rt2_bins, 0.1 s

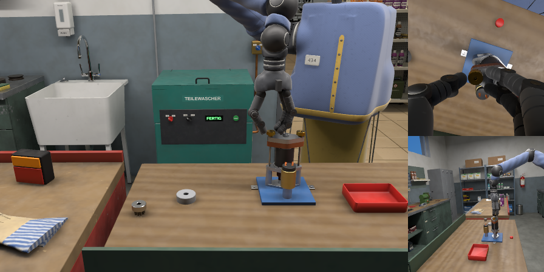R 690 7 211, 0 1 -100, -71 70 0, 29, tips 0 -26 177, 15 25 178, -15 25 178. Base. Camera 1693 437 578, -78 -53 -34, -56 83 -2

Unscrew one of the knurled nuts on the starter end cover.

0 128 128 128 128 128 91 207 128 128 128 128 128 128 128 128 128 128 128 128
